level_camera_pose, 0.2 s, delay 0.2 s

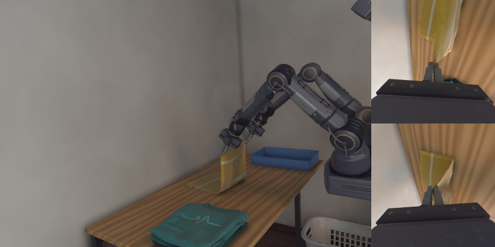R 332 391 1710, -54 82 19, 66 55 -51, 5. L 163 393 1487, -44 83 34, 66 56 -50, 3. Base. Camera 1404, -1 15 99, 100 8 0
R583598677446582519566555449005 L541598622456583534566556450003 B500500500

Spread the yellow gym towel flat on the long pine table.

R590607671444580522564559451007 L548608616454581536564559451001
